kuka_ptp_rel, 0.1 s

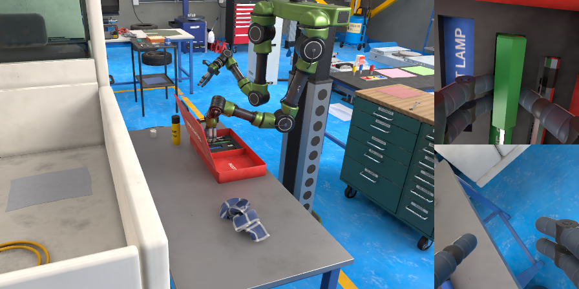R joints 68 -8 139 75 -108 89, 361 -444 1038, 63 -13 -76, -53 -80 -30, 56, tips 0 -38 145, 12 36 147, -12 36 147. L joints -23 8 102 36 -90 114, 485 -15 858, 8 -1 -100, -7 -100 0, 20, tips 0 19 145, 12 -19 146, -12 -18 146. Torso joints 625. Base. Camera 1187 1628 1703, -37 -82 -44, -91 41 2

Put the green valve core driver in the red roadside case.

R: PTP_REL {A1 -4.11, A2 0.94, A3 -0.47, A4 -3.02, A5 1.13, A6 1.93}
R: GRIP(56.6)
L: PTP_REL {A1 -0.10, A2 -0.08, A3 -0.07, A4 -0.03, A5 0.16, A6 0.00}
L: GRIP(5.1)
L: SET_thumb({thumb_x 0.0, thumb_y 4.7, thumb_z 1.8})
L: SET_index({index_x 0.0, index_y -3.7, index_z 1.3})
L: SET_middle({middle_x 0.0, middle_y -3.9, middle_z 1.3})
